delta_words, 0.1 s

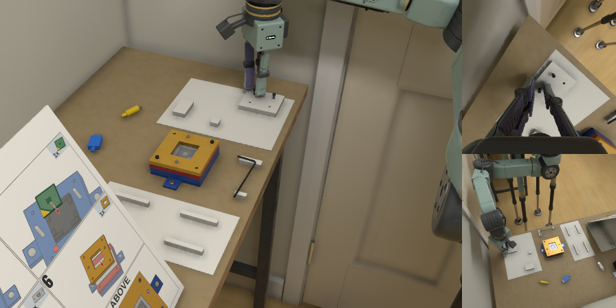R 68 559 882, 0 100 0, 33 0 -95, 17. Base. Camera 594, 2 64 76, 100 -3 0

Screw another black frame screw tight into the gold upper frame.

R down 1 tipaway 0 close 17 B500500500
